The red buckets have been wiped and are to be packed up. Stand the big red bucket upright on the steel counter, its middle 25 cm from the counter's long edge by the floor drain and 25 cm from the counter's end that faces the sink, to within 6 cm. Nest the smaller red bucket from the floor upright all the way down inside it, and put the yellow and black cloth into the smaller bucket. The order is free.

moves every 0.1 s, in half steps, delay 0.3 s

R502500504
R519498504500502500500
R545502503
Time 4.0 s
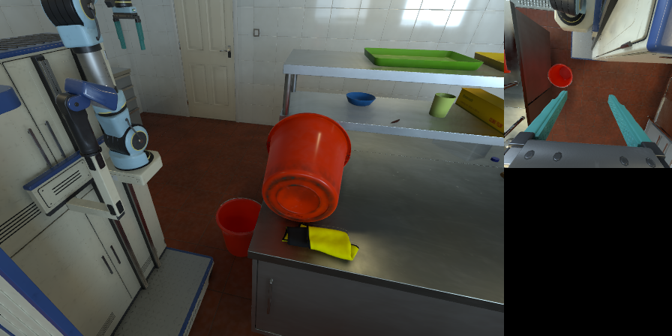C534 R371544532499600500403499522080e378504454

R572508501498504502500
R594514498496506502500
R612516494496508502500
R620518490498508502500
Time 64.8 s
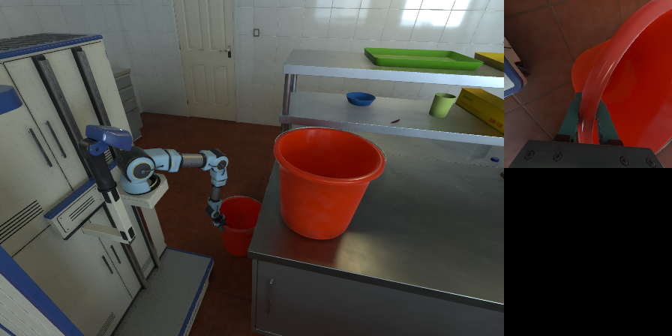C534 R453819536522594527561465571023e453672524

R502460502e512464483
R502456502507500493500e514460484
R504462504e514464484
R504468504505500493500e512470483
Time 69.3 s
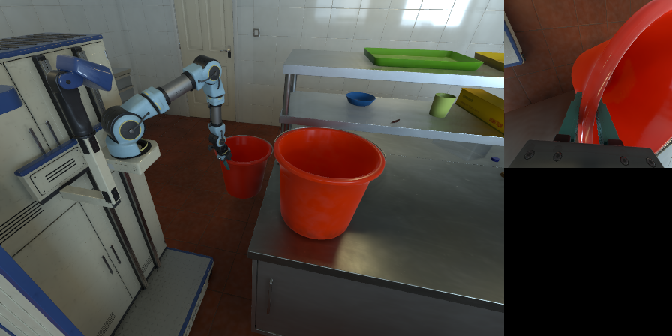C534 R464705559519592534546461580023e450558528

R512390515509502493500
R509388513
R509388509508502495500
R505390506506502495500
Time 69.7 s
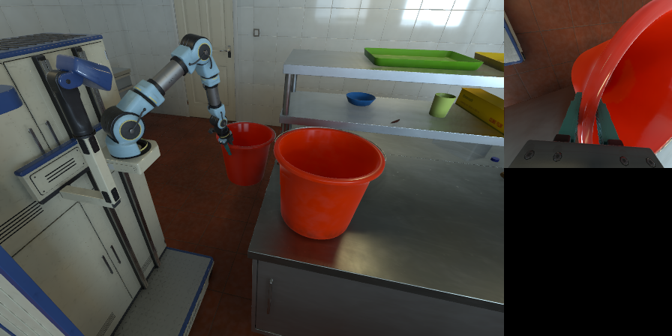C534 R467681562520592534546461580023e442538522

R504390504507504493500
R502390502
R500388496510502495500
R495390494
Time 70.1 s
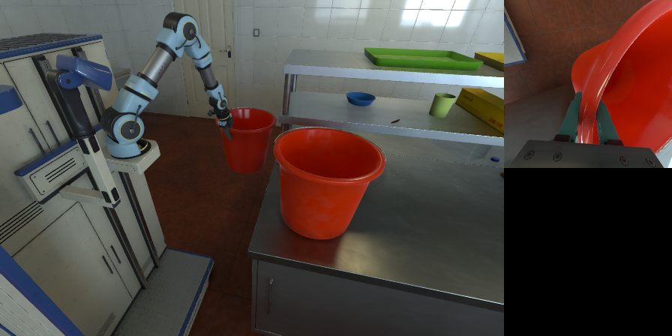C534 R467657563520592533548461579023e432520512

R495390490508502495500
R493390489508502495500
R491390487510502495500
R488390481
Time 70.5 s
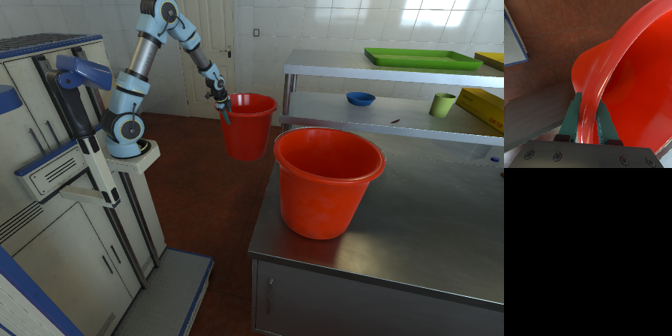C534 R467633561521592534548460578023e420507500

R488390477
R489392473510500497500
R491394467
R492398463
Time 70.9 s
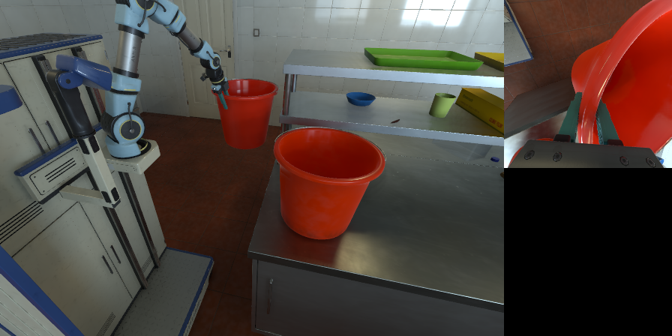C534 R465610555522592532550461577023e408497486

R494410464
R495424470
R498454484
hold
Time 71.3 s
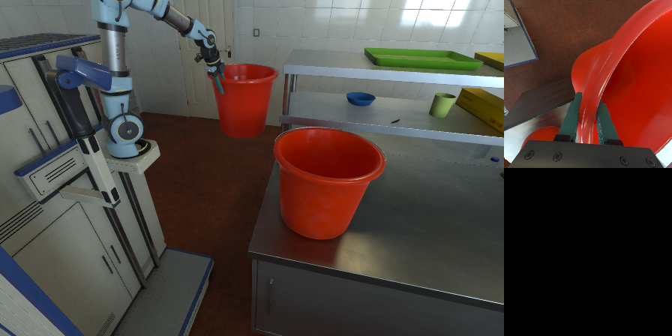C534 R462588546521592533550461577023e396492471

hold
hold
hold
hold
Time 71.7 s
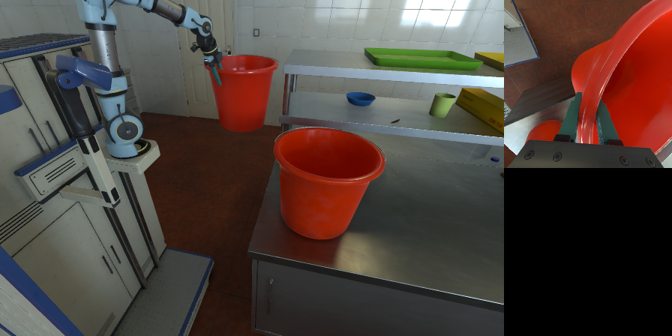C534 R461579541522591534550459577023e390491466

R503490508
R503488510
hold
hold
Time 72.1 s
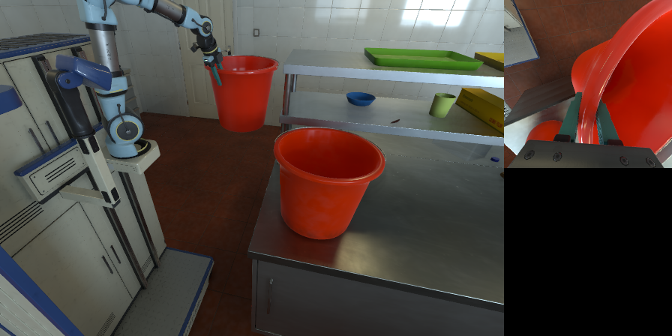C534 R462579541522592534550460577023e391491466

R503492506
hold
R502488504
R501464486
R498438466
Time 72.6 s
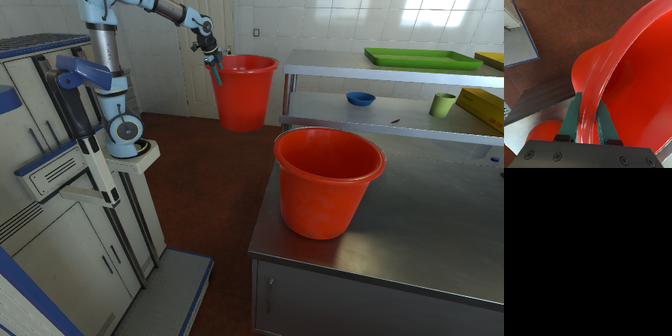C534 R462578541522592534550460577023e391491466

R501422452
R502418443
R505416435
R509416431
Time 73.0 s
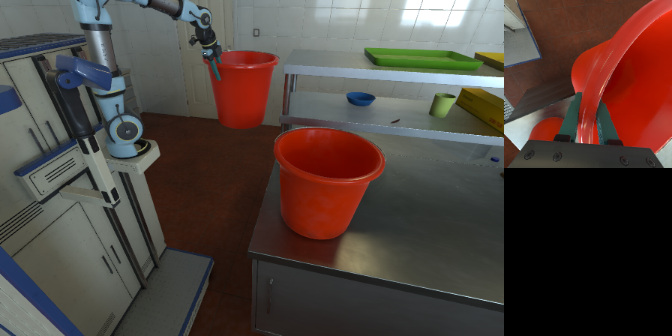C534 R461570535521592534550460577023e387491463

R512420426
R514424424507504493500
R520428422508506495500
R528434421506508495500
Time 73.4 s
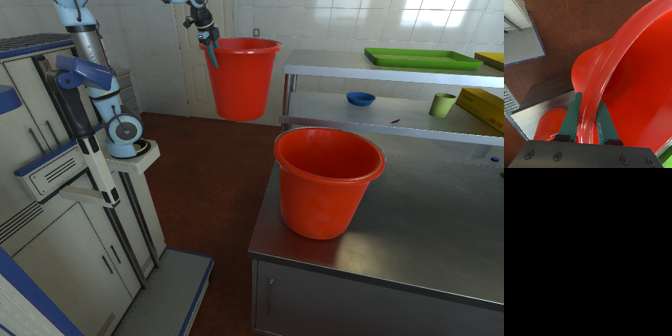C534 R462553520521592534549460577023e378491456

R538442418505510493500
R543446415505512493500
R552454416506514495500
R562464419506516495500
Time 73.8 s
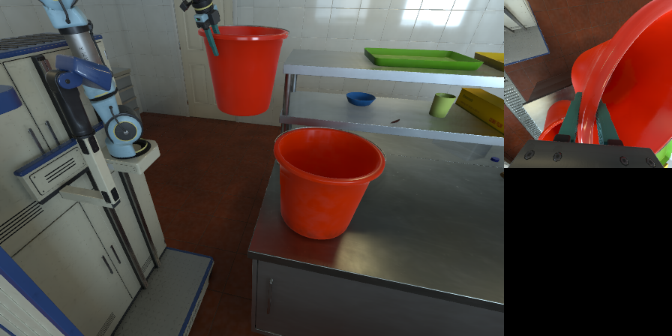C534 R467540502522592533553460575023e374491452

R568474423505518493500
R572480422505520493500
R577488428506520495500
R579496429504518496500
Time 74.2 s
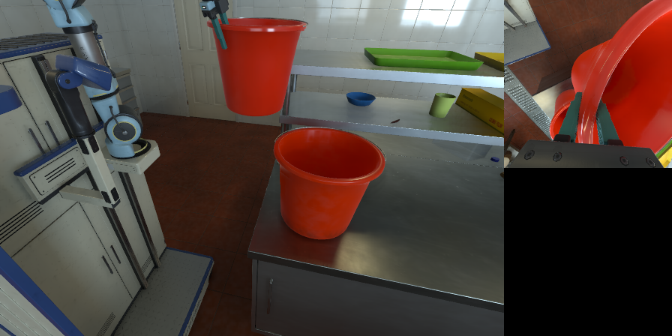C534 R478532483526592531560460569023e377491453

R581500431504520496500
R584502433504520496500
R584504435503520494500
R582508435501520494500
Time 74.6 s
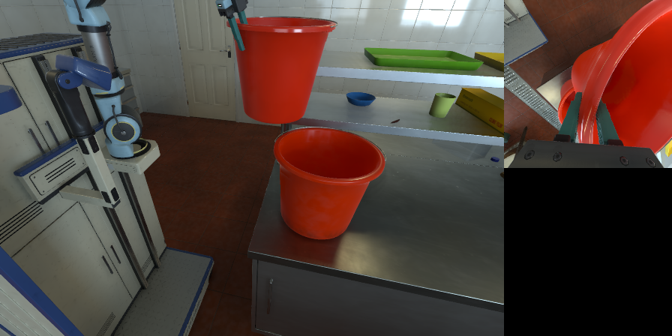C534 R495531466530591527569460560023e388491457

R582510435504520496500
R582512437504518496500
R578514440501516494500e580524478
R571514444501516494500e571526468
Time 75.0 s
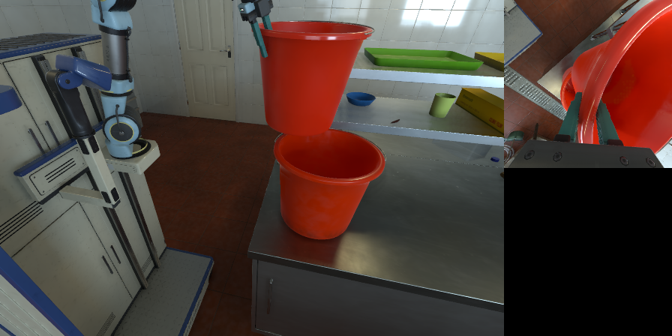C534 R513533450534591522578459548023e405493462

R556510458503512494500e557522466
R539506470503508494500e536516464
R519500488501504494500e515504470
R506496501e499496472
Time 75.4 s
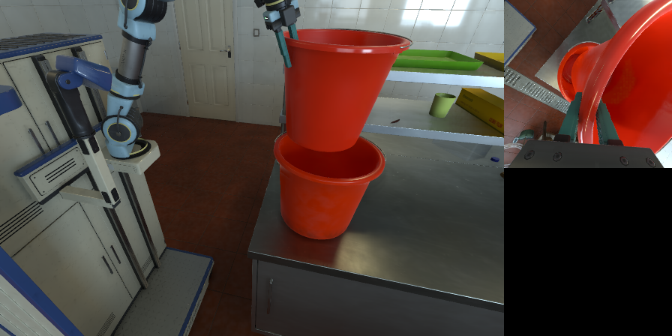C534 R529538436536592518584460537023e424499462

Re493494473
R500494504503500492500e493494473
Re493496471
R500492504501500492500e495494468
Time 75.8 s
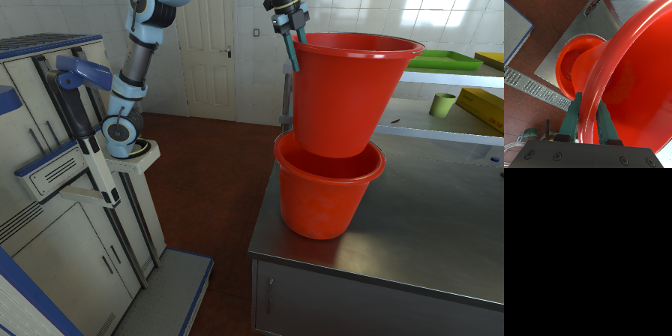C534 R533539433536592517585461535023e430502461

Re495494468
Re495494472
R501494506e497494470
Re497492472
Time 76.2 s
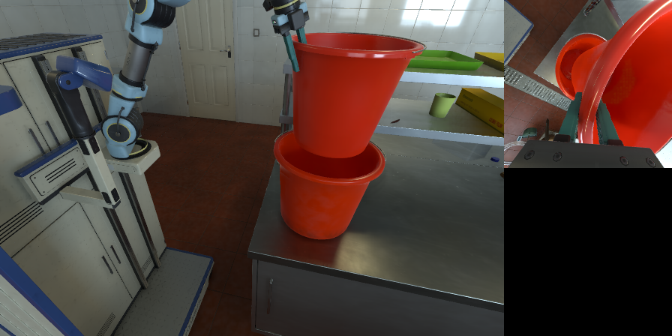C534 R533539433536592516585460535023e430502461

Re497494468
Re497496468
Re497496468
R501496506e495494468
R503514506e491492471
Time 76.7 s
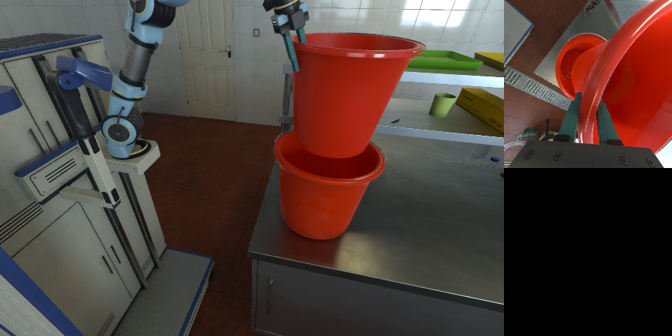C534 R533539433536592516585460535023e430502462

R502536504e489490475
R501558506e490488477
R501572506e494492477
R501580506e499496474
R501584506503500494500e507498473
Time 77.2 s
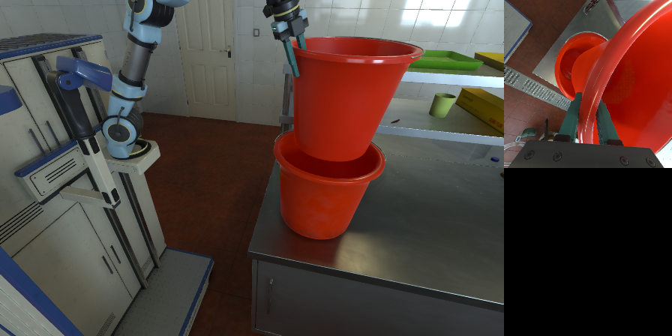C534 R534544433537591516584460535023e429501462

R500586504e509500475
R500586504e515504472
R500586504e521508472
R501584506e525512469
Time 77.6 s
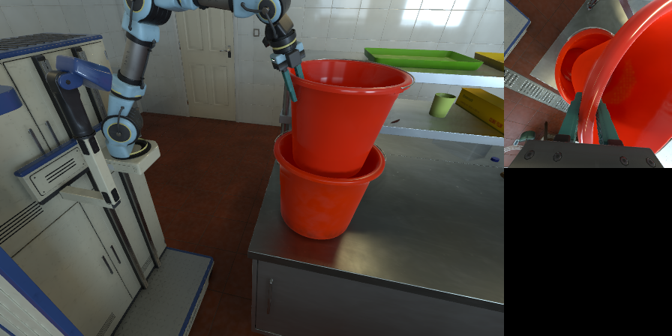C534 R534563433538591516584459535023e427500463

R503582506e529514467
R502582504e531516467
R500570504503500494500e531516465
R501558506e526514463
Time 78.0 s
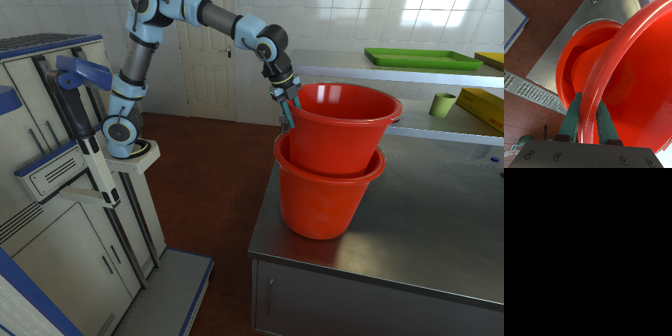C534 R534584433538591516584459535023e430502463

R503542506e524512461
R502532504502500496500e520512462
R503526508e518510460
R503524508e516510458
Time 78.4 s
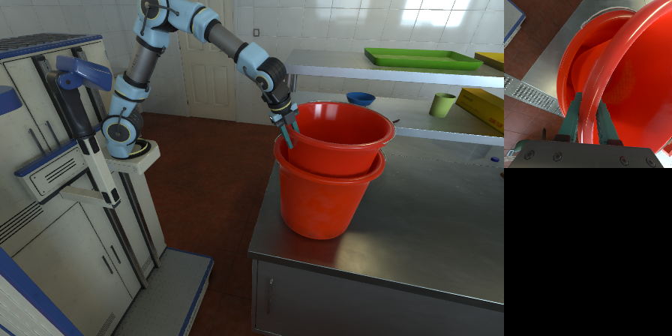C534 R535601433539591517584458535023e436505463

R505524506e516510458
R503524506e518510458
R503522508e516510458
R503520508e516510456
